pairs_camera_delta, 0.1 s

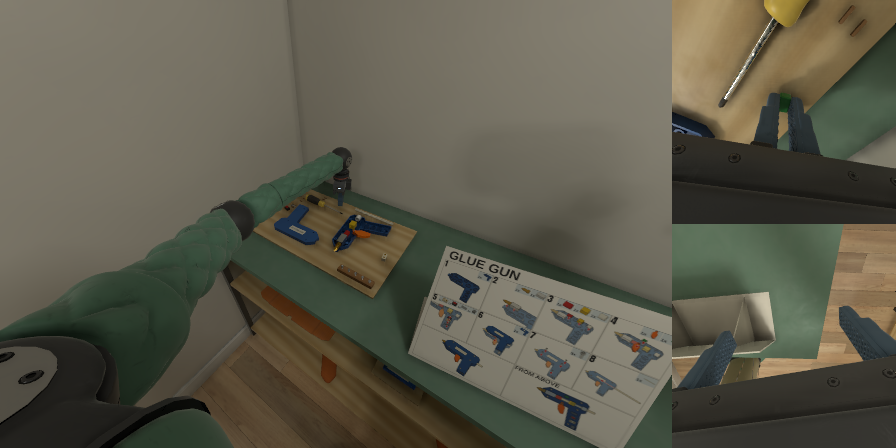R 723 57 406, 0 76 65, 94 22 -26, 110. L 21 -98 1114, 1 76 65, 18 -64 75, 11. Base. Head 20 40. Camera 1479, -1 -76 -65

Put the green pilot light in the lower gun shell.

R: position x=+0 y=+0 z=+0 | L: position x=+0 y=-2 z=-2 grip=-3
